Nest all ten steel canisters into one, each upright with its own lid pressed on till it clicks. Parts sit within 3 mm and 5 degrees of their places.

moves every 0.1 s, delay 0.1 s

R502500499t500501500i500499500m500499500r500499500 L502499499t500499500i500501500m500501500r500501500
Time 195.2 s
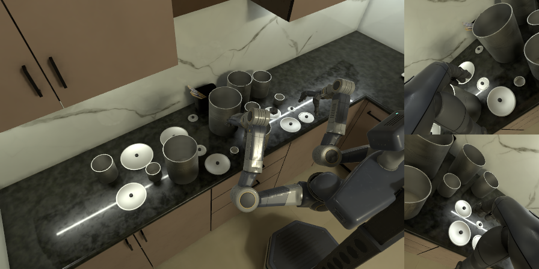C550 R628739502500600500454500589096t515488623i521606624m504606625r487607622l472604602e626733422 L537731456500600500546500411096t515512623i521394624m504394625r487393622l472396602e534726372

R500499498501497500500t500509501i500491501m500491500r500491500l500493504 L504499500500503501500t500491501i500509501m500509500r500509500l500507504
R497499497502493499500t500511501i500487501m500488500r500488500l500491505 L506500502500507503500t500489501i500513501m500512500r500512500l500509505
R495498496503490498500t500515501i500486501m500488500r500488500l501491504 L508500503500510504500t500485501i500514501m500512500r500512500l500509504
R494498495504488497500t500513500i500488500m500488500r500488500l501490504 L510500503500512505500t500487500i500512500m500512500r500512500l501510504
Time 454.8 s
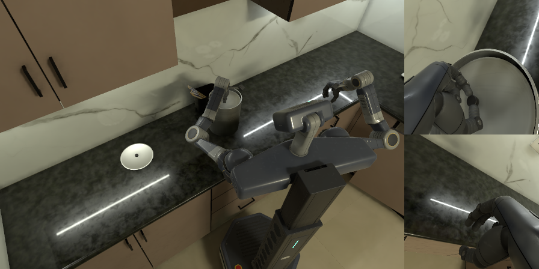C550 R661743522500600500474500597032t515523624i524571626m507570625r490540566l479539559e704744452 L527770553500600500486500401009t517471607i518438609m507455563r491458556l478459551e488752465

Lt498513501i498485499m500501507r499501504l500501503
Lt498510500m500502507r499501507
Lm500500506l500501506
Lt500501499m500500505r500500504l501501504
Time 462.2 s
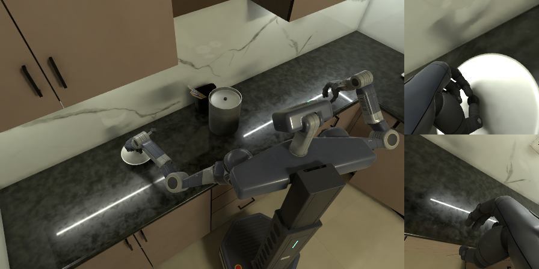C550 R660743522500600500474500597032t515523624i524571626m507570625r490540566l479539559e704744452 L398812493500600500577500436005t518469607i518440609m507456565r490459558l479461553e465772414

L535463516500509500500e497495500
L536462516500509500500e497493503
L536462516500509499500m500499499r499499499l500499499e496490505
L537463517500509499500e495487508
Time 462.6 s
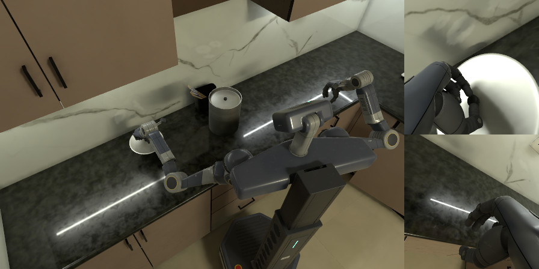C550 R661743522500600500474500597032t515523624i524571626m507570625r490540566l479539559e704744452 L413796500499600500567500426006t518469607i518440609m507455563r490458557l478460552e464770413

L537463517500509500500
L537463516500509500500
L537464516500509499500
L537465517500510499500
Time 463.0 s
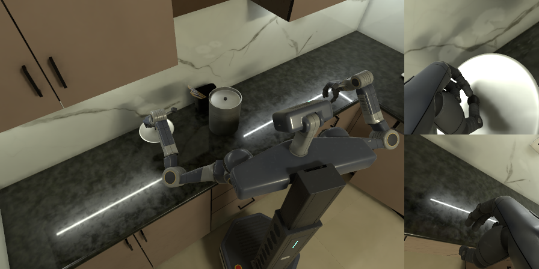C550 R661743522500600500474500597032t515523624i524571626m507570625r490540566l479539559e704744452 L430781508499600500557500418006t518469607i518440609m507455562r490458556l478459551e462765417

L538467517500510500500
L539468517500510500500e499482520
L541470518500510499500e500481520
L542472519500510499500e502482522
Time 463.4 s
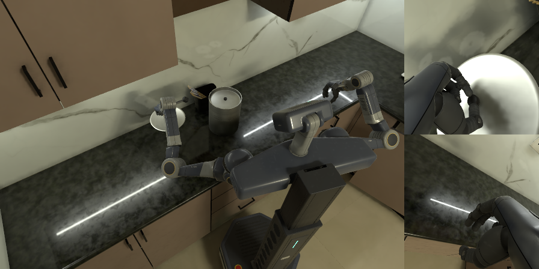C550 R661743522500600500474500597032t515523624i524571626m507570625r490540566l479539559e704744452 L447767516500600500543500410006t518469607i518440609m507455562r490458556l478459551e462758425

L543475519500510500500e505484525
L544478519500510500500e507486525
L546481520500509500500e509486526
L546484520500509500500e511488526
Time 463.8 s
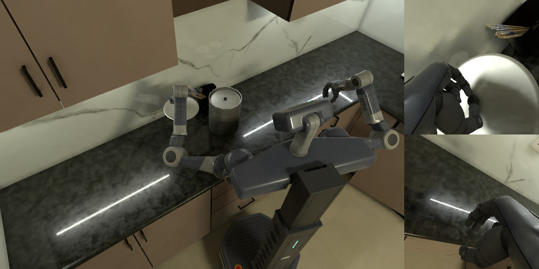C550 R661743522500600500474500597032t515523624i524571626m507570625r490540566l479539559e704744452 L466756525500600500529500404006t518469607i518440609m507455562r490458556l478459551e463751435

L547488521500509499500e513489526
L547492521501508499500e514491525
L547495521501509500500
L548499521500509500500
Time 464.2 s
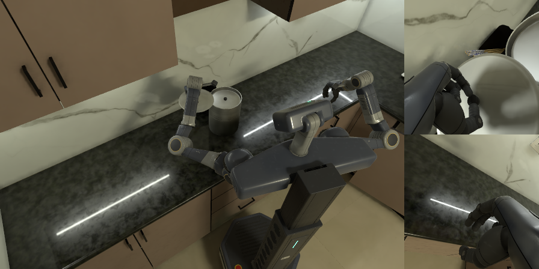C550 R661743522500600500474500597032t515523624i524571626m507570625r490540566l479539559e704744452 L487752535500600500516500401006t518469607i518440609m507455562r490458556l478459551e469746447

L548501521500509500500
L548501521500509500500
L547501520501509500500e523495523
L546501519501509500500e523493521
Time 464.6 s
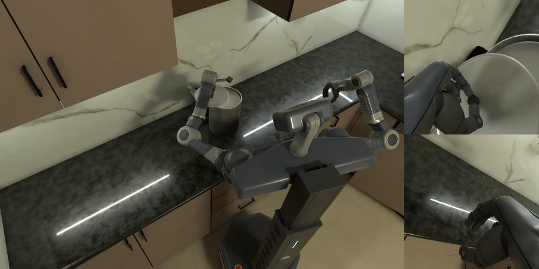C550 R661743522500600500474500597032t515523624i524571626m507570625r490540566l479539559e704744452 L509753545500600499502499400006t518469607i518440609m507455562r490458556l478459551e478744459

L540506517501509500500e522498518
L532512514500508499500e519505513
L520516508500506499500e511507507
L508517503501504500500
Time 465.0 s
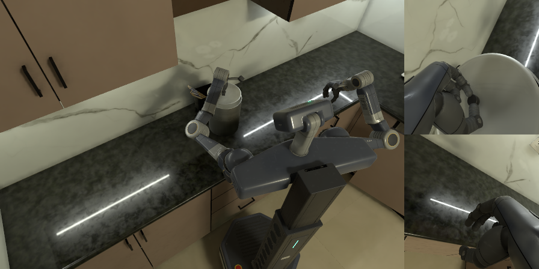C550 R661743522500600500474500597032t515523624i524571626m507570625r490540566l479539559e704744452 L525757553500600499489499401006t518469607i518440609m507455562r490458556l478459551e488743467

L502511499501502500500
L499503498
hold
hold
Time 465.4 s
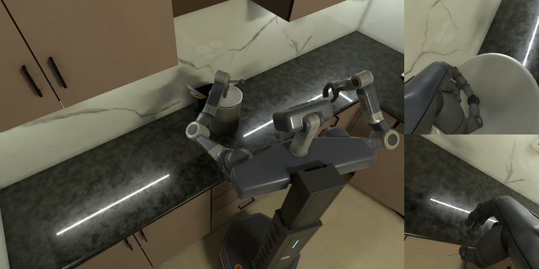C550 R661743522500600500474500597032t515523624i524571626m507570625r490540566l479539559e704744452 L527761553500600500487500401006t518469607i518440609m507455562r490458556l478459551e488746467

hold
hold
L499499498
L498499498
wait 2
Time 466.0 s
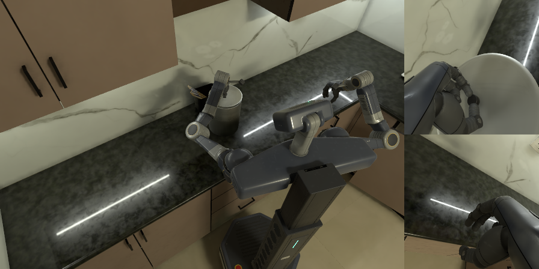C550 R661743522500600500474500597032t515523624i524571626m507570625r490540566l479539559e704744452 L526761553500600500487500401006t518469607i518440609m507455562r490458556l478459551e488746466

L499500498
L500505498
L500510498
L500511498t501480487i505522484r500499499
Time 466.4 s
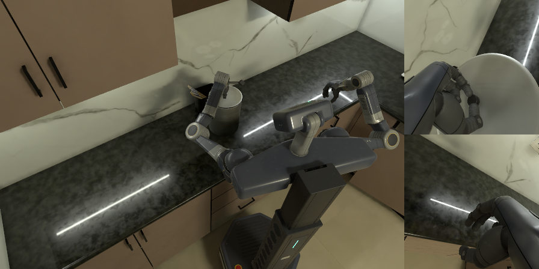C550 R661743522500600500474500597032t515523624i524571626m507570625r490540566l479539559e704744452 L526763553500600500487500401006t518469607i518440609m507455562r490458556l478459551e488747466

L500510498
L499510498
L499513498
L499513498
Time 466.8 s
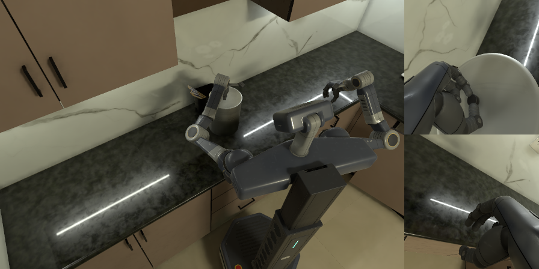C550 R661743521500600500474500597032t515523624i524571626m507570625r490540566l479539559e704744452 L526765553500600502487502401006t518468607i518439609m507455562r490457556l478459551e488749466

L500511498t502480488i505522486l500499500
L500506498
L500500498
L500499498
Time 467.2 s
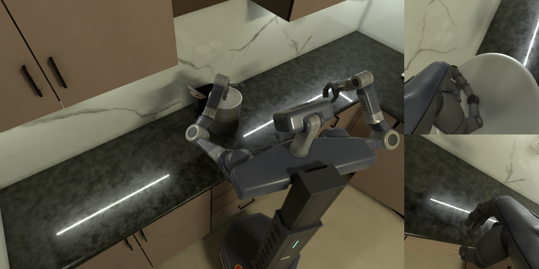C550 R661743522500600500474500597032t515523624i524571626m507570625r490540566l479539559e704744452 L526765553500600501487501401006t518468607i518440609m507455562r490457556l478458551e488749466

hold
hold
L500500498t501489495i503512494
Lt500501500i500501500
Lt500502500i500499500
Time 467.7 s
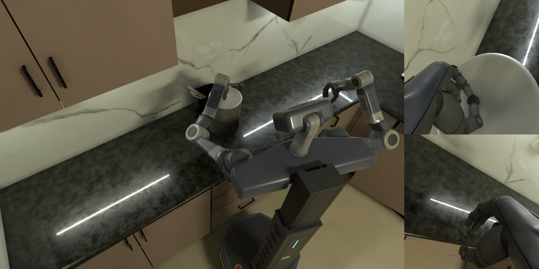C550 R661743522500600500474500597032t515523624i524571626m507570625r490540566l479539559e704744452 L526765553500600500487500401006t518468607i518440609m507455562r490457556l478458551e488749466

Lt500504501i499497500
Lt500505501i499496499
Lt499507500i498491499m500501503r500501502l500501501
Lt497513500i498485499m500501506r500504503l501502504
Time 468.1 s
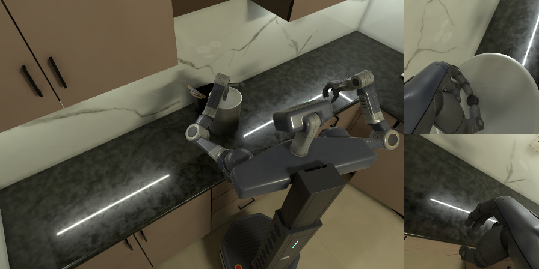C550 R661743522500600500474500597032t515523624i524571626m507570625r490540566l479539559e704744452 L527766553500600500487500401011t518472608i518437609m507455562r490457556l478458551e488749466

Lt496515508i497479510m500500507r500501505l500501503
Lt498517515i499484515m500500506r500501504l501502505
Lt499512513m500500505r500500507l500500503
Lt500509508i500493507m500501504l500500503
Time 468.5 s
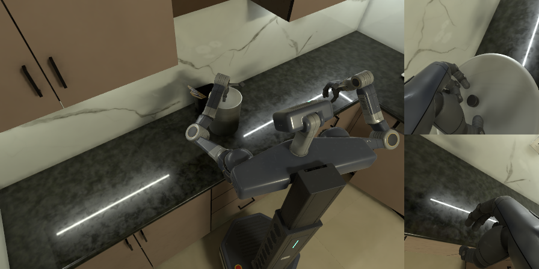C550 R661743522500600500474500597032t515523624i524571626m507570625r490540566l479539559e704744452 L527764553500600501486501401034t515487615i515420617m507455569r490459560l478460555e488749466

Lt499511503i500492503m500501503l500500502
Lt501513501
Li500498500
Lt501513499l501500501
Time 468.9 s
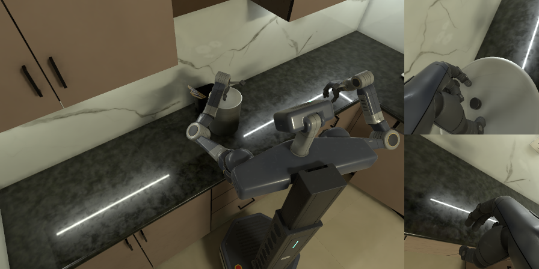C550 R661743522500600500474500597032t515523624i524571626m507570625r490540566l479539559e704744452 L527763553500600501486501401038t514487623i515412624m507457574r490460566l478460558e489747466

L497510498t501512499
hold
L497508497t500510499i499499500l500501501
L497503497t500508499
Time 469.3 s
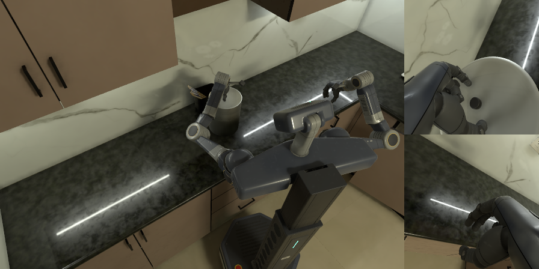C550 R661743522500600500474500597032t515523624i524571626m507570625r490540566l479539559e704744452 L527763553500600501486501401043t515492622i516411624m507457574r490460566l479460559e488748466

L497494497t499505499
L492484491t501499501
L485477479t501496502i500501500e485489491
L476478468t501497502
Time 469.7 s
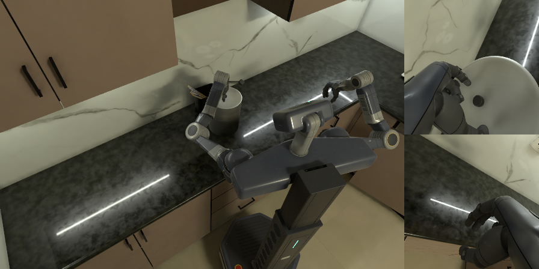C550 R661743522500600500474500597032t515523624i524571626m507570625r490540566l479539559e704744452 L525760552500600500486500401050t514498621i515410624m507457574r490460566l478461560e487746466

L472484462t498499501
L470488461t498500500
L469490461
L470490461
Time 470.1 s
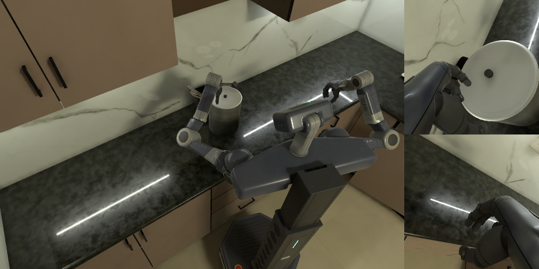C550 R661743522500600500474500597032t515523624i524571626m507570625r490540566l479539559e704744452 L514752537500600501487501401047t514496623i515411624m507457574r490460566l478461560e476746456

L470489461t501500500
L472489462e481501472
L474490465
L479492472
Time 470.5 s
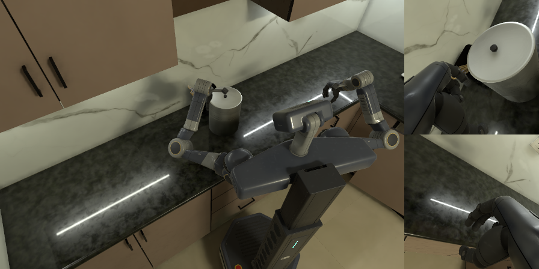C550 R661743522500600500474500597032t515523624i524571626m507570625r490540566l479539559e704744452 L501748520500600501487501401047t514495623i515411624m507457574r490460566l478461560e468749444

L486496482
L492497490
hold
L499499498
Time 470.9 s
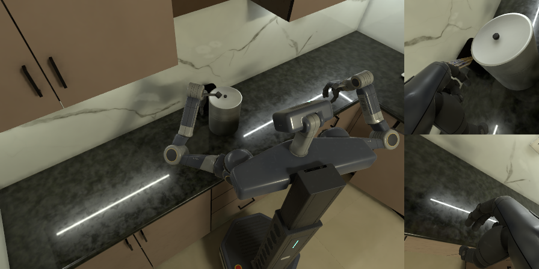C550 R661743522500600500474500597032t515523624i524571626m507570625r490540566l479539559e704744452 L495746512500600500487500401047t515495623i515411624m507457574r490460566l478461560e464749438

hold
hold
hold
hold
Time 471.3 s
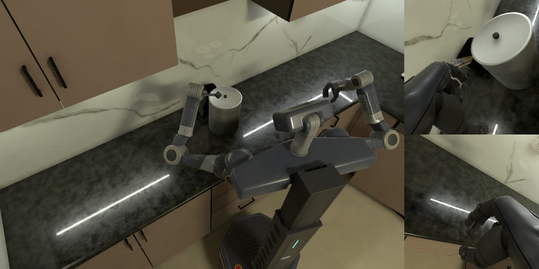C550 R661743522500600500474500597032t515523624i524571626m507570625r490540566l479539559e704744452 L494745511500600500487500401047t515495623i515411624m507457574r490460566l478461560e464749438

hold
hold
hold
